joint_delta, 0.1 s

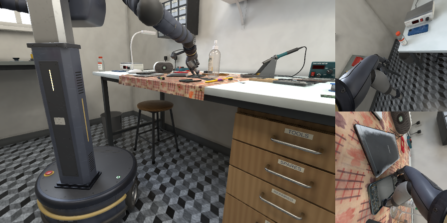R joints -53 30 45 107 62 -34 -58, 241 -603 777, 13 -49 -86, 96 27 0, 52, tips 15 1 125, 15 92 126, 6 43 74, -10 40 66, -21 39 59. L joints 62 86 -75 142 44 -65 66, 400 295 952, 0 0 -100, -100 0 0, 72, tips 15 12 123, 15 -106 124, 6 -44 74, -10 -40 66, -22 -39 59. Torso joints 702. Base. Camera -817 -515 856, 95 8 -29, 8 -100 0

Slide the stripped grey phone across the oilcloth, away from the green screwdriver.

R521524501463599472376503t501500499i501505499m500500500r500500500l499500500 L501497501500502496500500t500500500i500500500r500500500l500500500
